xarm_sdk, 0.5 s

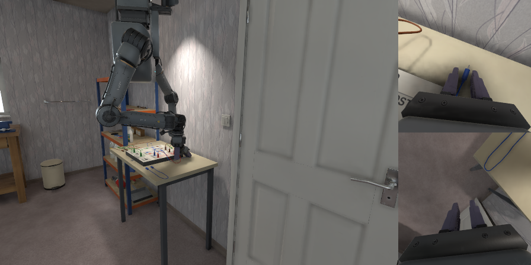R 218 -118 989, -4 3 -100, 4 100 3, 25. L 317 409 819, 49 52 -70, 72 -69 0, 30. Base. Camera 215 -1221 1355, 11 97 -20, 99 -11 2
right.set_servo_cartesian([218.0, -118.1, 989.0, 178.4, -2.3, 177.9])
right.set_gripper_position(230)
left.set_servo_cartesian([317.0, 408.8, 818.6, -179.6, -45.8, 46.2])
left.set_gripper_position(273)
base.move(0.0, 0.0, 0.0)

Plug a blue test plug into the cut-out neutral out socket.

right.set_servo_cartesian([218.0, -118.1, 989.1, 178.4, -2.3, 177.9])
left.set_gripper_position(2)
base.move(0.0, -0.1, 0.0)
